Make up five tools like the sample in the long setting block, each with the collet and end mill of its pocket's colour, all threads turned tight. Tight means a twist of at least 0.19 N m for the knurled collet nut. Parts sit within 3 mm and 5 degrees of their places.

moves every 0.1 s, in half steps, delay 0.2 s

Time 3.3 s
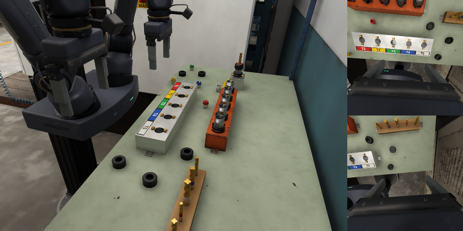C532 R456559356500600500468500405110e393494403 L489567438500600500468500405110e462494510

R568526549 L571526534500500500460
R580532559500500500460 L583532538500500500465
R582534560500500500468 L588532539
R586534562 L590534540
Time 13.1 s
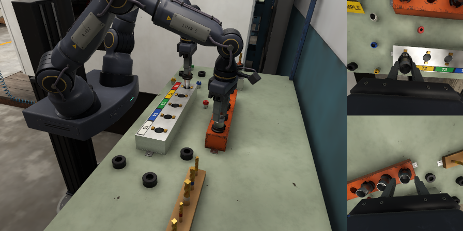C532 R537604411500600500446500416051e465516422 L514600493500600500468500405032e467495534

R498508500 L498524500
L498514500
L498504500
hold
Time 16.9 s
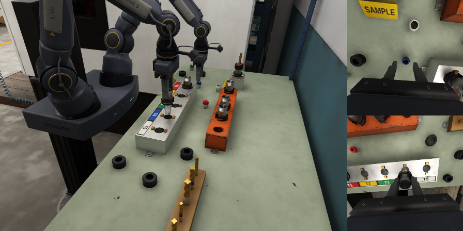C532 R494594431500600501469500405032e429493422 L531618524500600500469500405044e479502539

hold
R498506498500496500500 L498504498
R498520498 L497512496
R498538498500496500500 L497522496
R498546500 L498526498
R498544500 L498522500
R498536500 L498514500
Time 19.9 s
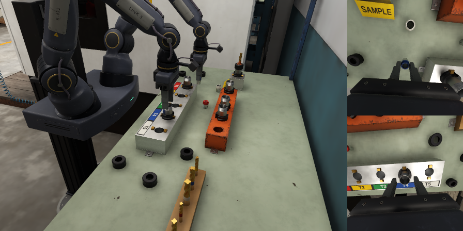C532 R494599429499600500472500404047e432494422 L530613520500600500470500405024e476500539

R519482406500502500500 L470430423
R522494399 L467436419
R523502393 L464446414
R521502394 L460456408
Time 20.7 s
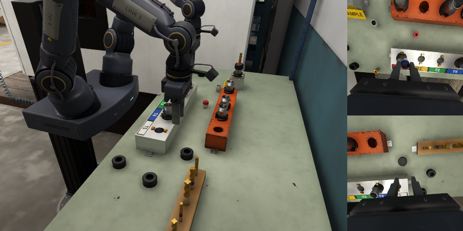C532 R504595389499600500470500405033e438499409 L515591484500600501469501405024e466494532

R521504397 L459492400
R522508399500502500500 L459492400
R518520412 L459492400
R514530430 L459494402
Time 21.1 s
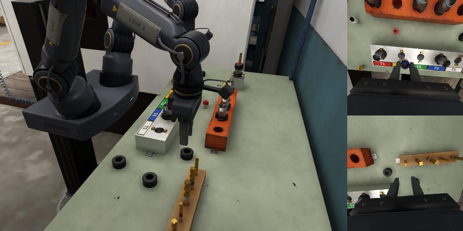C532 R509596367499600501469500405033e446506401 L507589462500600501470501405024e468495521

R508530460 L459494402
R503524483 L460498404
R500512498 L462510414
L469522429
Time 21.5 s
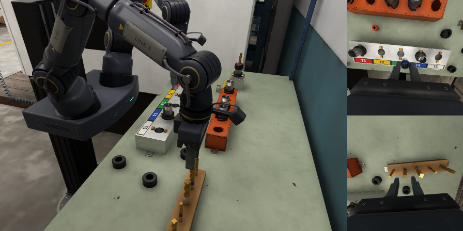C532 R511602356499600501469500405033e451512395 L498588441500600501470501405024e469498506

L481526459
L492524483
L498514498
hold
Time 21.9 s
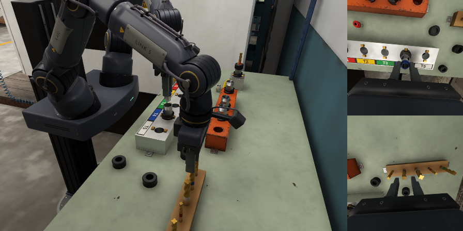C532 R511603356500600500469500405033e451512395 L494593430500600501469500405024e469501497

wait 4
R501498504 L501498504
hold
hold
hold
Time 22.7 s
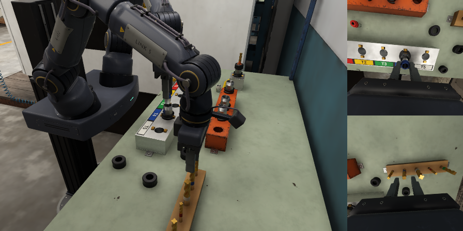C532 R511603356500600500469500405033e451512395 L494594431500600500469500405024e469501497

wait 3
R499506504 L498504502
R499518504 L496510503
R500536502 L499516504
R500550502 L498518502
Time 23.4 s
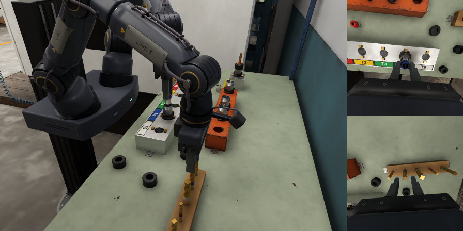C532 R511605356499600500469500405033e452513395 L494595431500600500469500405024e469502496

R499554504 L498520502
R496548503e520520498 L498522502
R496534503 L499520504
R498520502 L498514502
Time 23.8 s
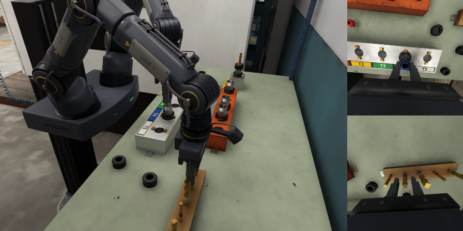C532 R511616356499600501469500405033e455517394 L494600431500600500469500405024e470503495

R498508502
L498500502
R500498502
hold
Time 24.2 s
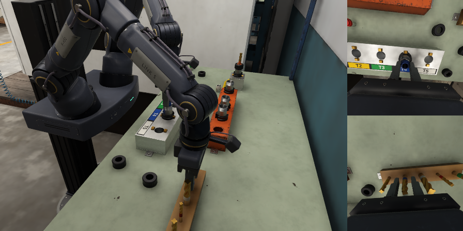C532 R511619356499600500469500405033e456518394 L494602431500600500469500405024e471503494

R498498502500500500467 L498500502500500500516
R498496502
hold
hold
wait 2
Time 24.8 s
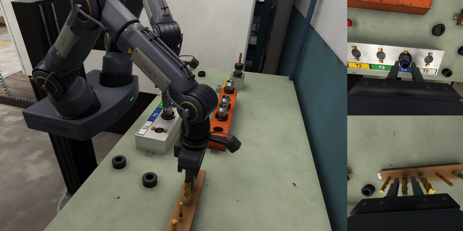C532 R511619356499600501469500405022e457518394 L494602431500600500469500405040e471503494

hold
hold
R498484502 L498482502
R499466504 L501464506500500500504
R497442513 L512456516
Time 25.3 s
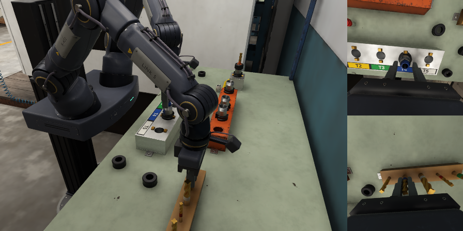C532 R511619356499600501469500405013e456518394 L494602431500600501469501405040e470503494

R493428526 L525464534
R487430554 L548486555
R482440579 L564510572
R477452597 L572526579
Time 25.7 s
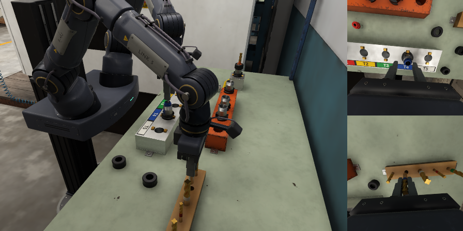C532 R511606360500600500469500405013e450510398 L498594435500600500469500405043e471501501

R476458601 L574534581
R474464601 L572536579
R476466601 L572536579
R475466603 L572538579
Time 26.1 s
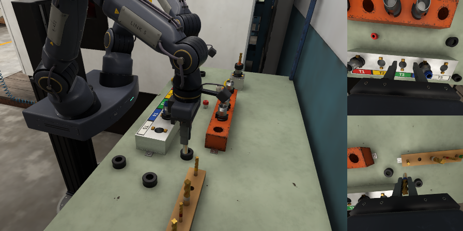C532 R506597380500600500469500405013e441501407 L514600451500600500470500405044e477502509

R476464601 L569540577
R474464601 L561548567
R476466599 L548550551
R476468601 L529544533
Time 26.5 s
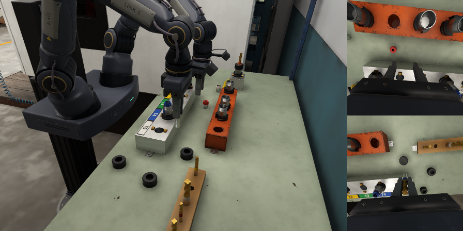C532 R501590401500600500469500405013e431495413 L529609467500600500469500405044e485506514

R476470601 L512530516
R476484593e481490528 L501514504
R479500578 L498504500
R486512550
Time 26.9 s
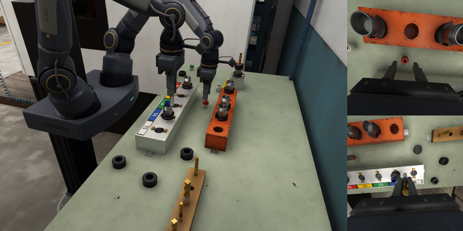C532 R496584422500600500469500405013e425492418 L534617473500600500469500405044e489509514

R492518522
R497514507
hold
hold
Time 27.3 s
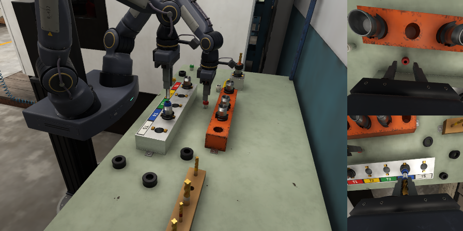C532 R494587431499600500469500405013e426492421 L534617473500600500469500405044e489509514

hold
hold
hold
R498498498 L498500498
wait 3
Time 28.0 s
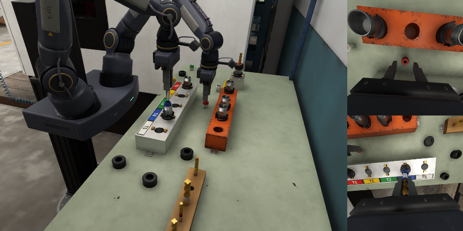C532 R494587431499600500469500405013e426492421 L534618473500600500469500405044e489509514

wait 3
R496506501 L496504501
R496516499 L496512503
R496522499 L498522502
R498522500 L500526502
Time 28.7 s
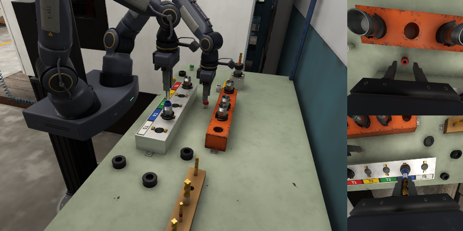C532 R494589431499600500469500405013e426492421 L534619473500600500469500405044e490509513

R498530500 L498522500
R498536500 L498514500
R498532500
R498520500
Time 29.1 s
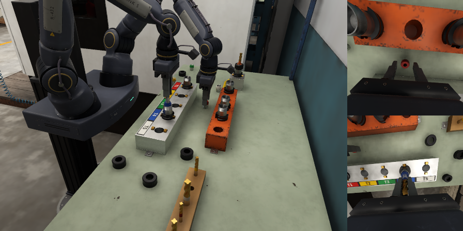C532 R494595431499600500469500405013e430493422 L534624473500600501469500405044e492511512

R498508500
hold
hold
R498500500500500500516 L498500500500500500460
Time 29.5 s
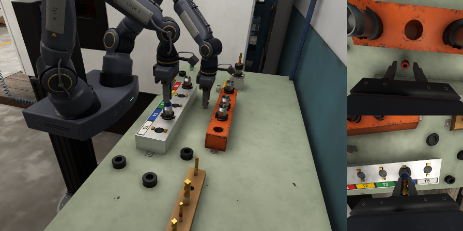C532 R494598431499600500469500405013e431494422 L534624473500600500469500405044e492512512

L498498500500500500460
L498498500500500500460
hold
L498498500500500500472
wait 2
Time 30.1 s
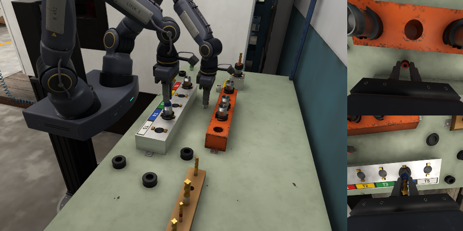C532 R494598431499600500469500405029e431494422 L534624473500600501469500405024e492512512

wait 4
R498482500 L498486500
R498460500 L496468503
R498432500 L491440506
R500416502500498500522 L482420514
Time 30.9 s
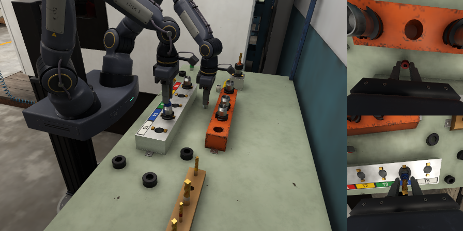C532 R494596431499600500469500405029e429493422 L534622473500600500469500405024e490510513

R516426501500492500500 L473410526
R539452500500482500500 L463412538
R571486497500470500500 L456420546
R597512496500458500500 L451426551
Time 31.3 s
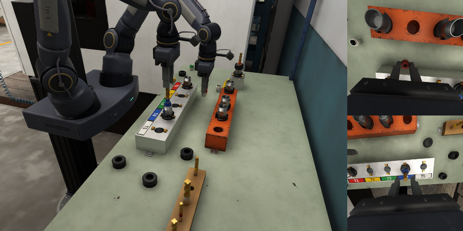C532 R497581431500600500473500404030e426492420 L530605477500600500469500405024e480501522

R607530496500454500500 L450438553
R609538496500452498500 L448450554
R608540498500454498500 L454480544
R602542497500456498500 L466508532
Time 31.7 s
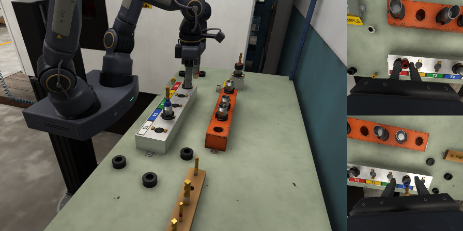C532 R517584430499600500503500400051e447501423 L520591488500600500470500405024e466495535

R593550495500460498500 L481522516
R574554495502466498500 L491520506
R547546498502478498500 L496512501
R520534500500490498500
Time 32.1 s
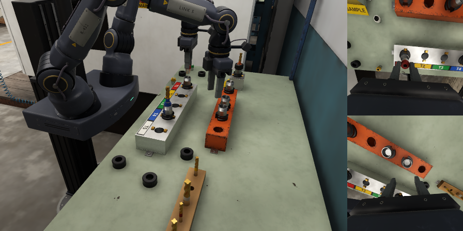C532 R538594429499600500533500406051e464515424 L514593493500600500469500405024e464494538

R504516499
hold
R498500498
hold
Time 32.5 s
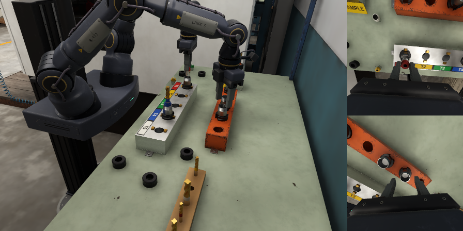C532 R542600429499600500540500408051e468518424 L514594494500600500469500405024e464494538

hold
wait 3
R498506500500502500500 L498506500
R498516502500504500500 L498512500
R498530500500504500500 L498516500
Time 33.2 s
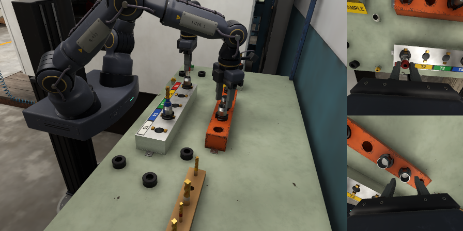C532 R542600429500600500539500408051e468518424 L514594494500600500469500405024e464494537

R498538500 L498518500
R498532500500502500500 L498520500
R498520500 L498522498
L498520498
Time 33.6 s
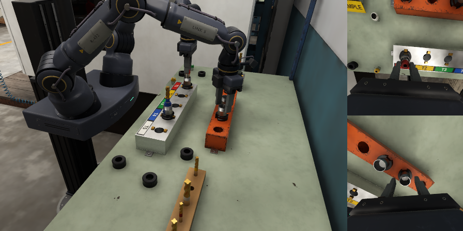C532 R543607429499600500537500407051e470520424 L514598494500600501469500405024e466495536

R496502499 L498514498
L498506500
R498498500
hold
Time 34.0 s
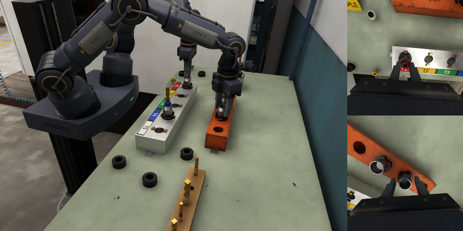C532 R542609429499600500537500407051e470521424 L514602494500600501469500405024e468495535

hold
R498498500500500500460 L498500500500500498516
R498498500500500500460
R498498498500500500460 L498500500500500500500
hold
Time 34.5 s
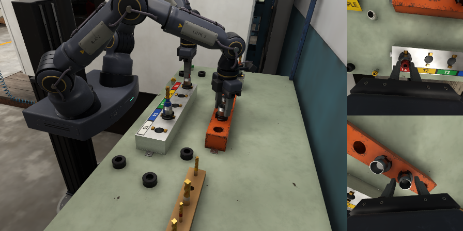C532 R543609429499600500537500407051e470521424 L514602494500600500469500405024e467495535

R498498500500500500460
R498498500500500500466
hold
hold
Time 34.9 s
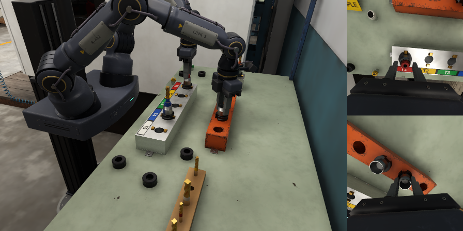C532 R543609429499600500537500407032e470521424 L514602494500600500469500405040e468495535

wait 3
R498484500 L498484500
R498464500 L502468500500500500511
R498432500 L515454495
R494412499 L534452489
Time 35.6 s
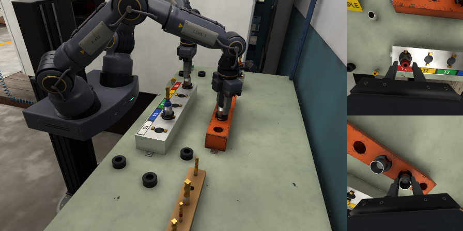C532 R543606429499600500537500407032e469520424 L515599494500600500470500405040e466495536

R480416494500506498500 L564466483
R460430486500514498500e456454497 L587482478500498500500
R431454474500524500500e439442490 L599496475
R408472468500532500500e425440483 L599502475
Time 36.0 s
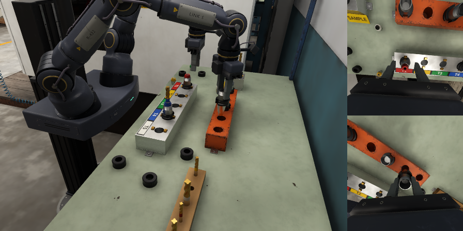C532 R539590428500600500532500405032e462512424 L528592490500600500470500405051e472497532

R395484465500536500500e418444480 L599506475
R393488465500538500500 L599510475500498498500
R397490464500538502500 L587520478
R394492463500538502500 L570530481
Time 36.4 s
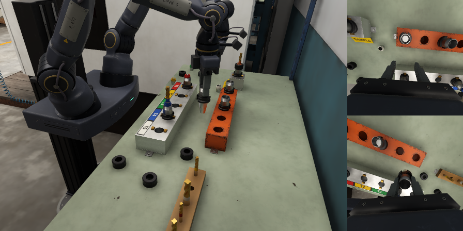C532 R519586421500600500508500400032e445500420 L549593485499600500471500404051e486506522

R397496464500536500500 L539532490
R397502464500536500500 L518526496
R412514471500530502500 L504512499
R430528476500524502500
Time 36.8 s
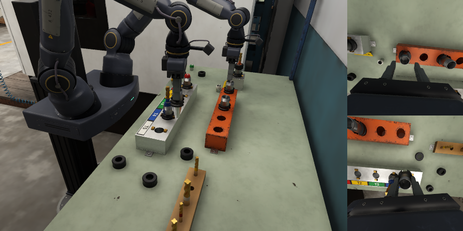C532 R497587413500600500481500402032e426493414 L559599482499600500471500404051e495513517

R458532486500514500500
R483524495500506500500
R496512501
hold
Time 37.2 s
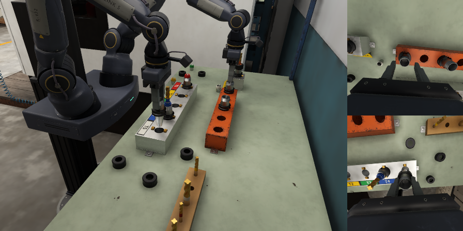C532 R487593410500600500469500405032e421492412 L560600482500600500471500404051e495514517

hold
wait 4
R498506500500498500500 L498508502
R498520500500496500500 L498518502
R498536502 L498532502
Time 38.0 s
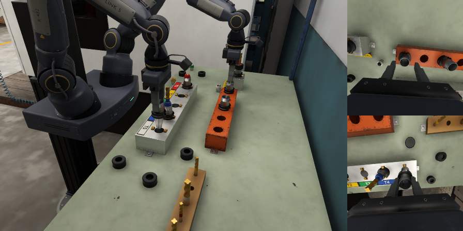C532 R487594410500600500469500405032e422493412 L560600482500600500471500404051e495514517

R498546502 L498538502500502500500
R498544500 L498532502
R496538501 L498520502
R498524500 L498508500
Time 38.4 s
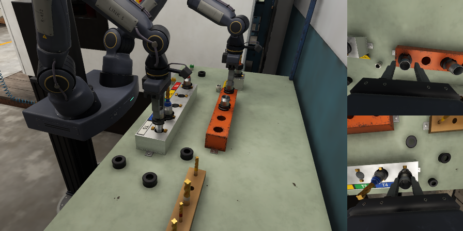C532 R487603410500600501471500404032e428494413 L560607483500600500470500404051e497516517

R496516501
hold
hold
hold
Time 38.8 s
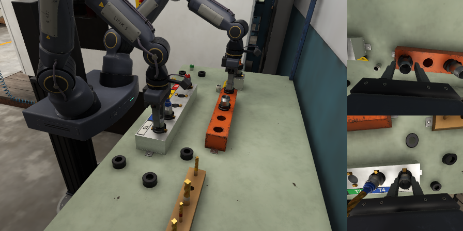C532 R487609410500600501471500404032e431495413 L560609483500600500470500405051e497516516

R498500500500500500515 L498498500500500500460
L498498500500500500460
L498498500500500500460
hold
L498498500500500500463
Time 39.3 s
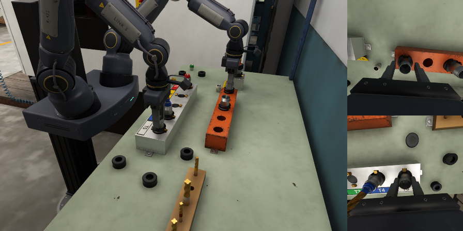C532 R487609410500600500471500404046e431495413 L560609483500600500470500405044e497516516

hold
hold
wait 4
R498482502 L498484500
R498462500500500500480 L498466500
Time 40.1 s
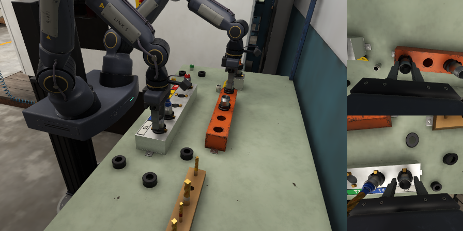C532 R487609410500600501471500404047e431495413 L560609483500600500470500405032e497516516

R498442492 L498436500
R502436479 L494414499
R510448449 L484416491
R517466417 L468430482
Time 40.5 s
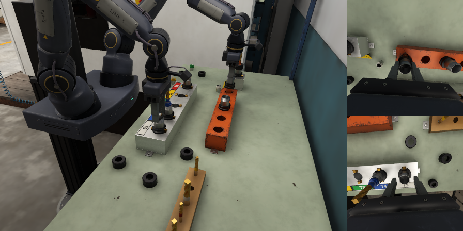C532 R488598408500600501471500404037e424493412 L559598483500600500470500404032e494513518

R519486396 L442454469
R520496390 L418468458
R521502387 L404482453
R521502387 L404490451
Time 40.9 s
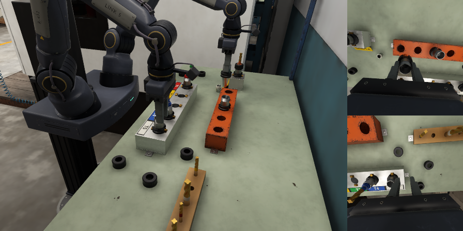C532 R492594388499600501471501404027e427495407 L549588477500600500470500405032e486506518

R520502392498502498500e550526475 L407494454
R522502391 L406492452
R522502391 L404492453500502500500
R522504389 L404494451
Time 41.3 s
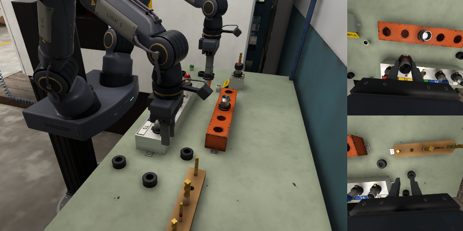C532 R497595364499600500470500405027e437501401 L529587466500600500470500404032e477499518

R520506392 L404496453
R521514395 L407502454
R517530415 L420518461
R512544438500502500500 L439530470
